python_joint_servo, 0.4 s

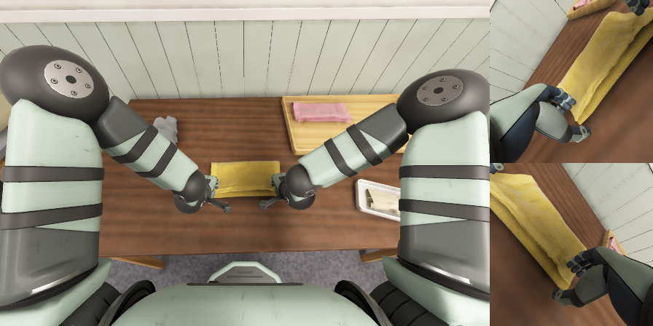R joints 121 14 44 136 54 38 17, 401 -109 52, -1 0 -100, 100 8 -1, 43, tips 13 11 104, 18 68 105, 4 67 105, -11 68 102. L joints 128 5 36 139 44 38 24, 391 108 54, -1 -1 -100, -100 7 1, 43, tips 13 -11 104, 17 -67 105, 4 -68 105, -11 -68 102. Torso joints 700. Base. Head 0 55. Camera 126 0 622, 57 0 -82, 0 -100 0
right.servo_j([2.108, 0.252, 0.764, 2.381, 0.937, 0.661, 0.304])
right.gripper.move(0.043)
right.move_thumb(0.013, 0.011, 0.104)
right.move_index(0.018, 0.068, 0.105)
right.move_middle(0.004, 0.067, 0.105)
right.move_ring(-0.011, 0.068, 0.102)
left.servo_j([2.233, 0.080, 0.620, 2.421, 0.760, 0.656, 0.416])
left.gripper.move(0.043)
left.move_thumb(0.013, -0.011, 0.104)
left.move_index(0.017, -0.067, 0.105)
left.move_middle(0.004, -0.068, 0.105)
left.move_ring(-0.011, -0.068, 0.102)
torso.move(0.700)
base.move(0.000, 0.000, 0.000)
head.move(0.001, 0.961)

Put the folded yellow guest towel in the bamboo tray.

right.servo_j([2.068, 0.223, 0.747, 2.337, 0.931, 0.731, 0.294])
right.gripper.move(0.046)
right.move_thumb(0.013, 0.010, 0.104)
right.move_index(0.018, 0.069, 0.105)
right.move_middle(0.004, 0.068, 0.105)
right.move_ring(-0.011, 0.069, 0.102)
left.servo_j([2.189, 0.045, 0.607, 2.377, 0.766, 0.721, 0.412])
left.gripper.move(0.046)
left.move_thumb(0.013, -0.010, 0.104)
left.move_index(0.017, -0.068, 0.105)
left.move_middle(0.004, -0.069, 0.105)
left.move_ring(-0.011, -0.069, 0.102)
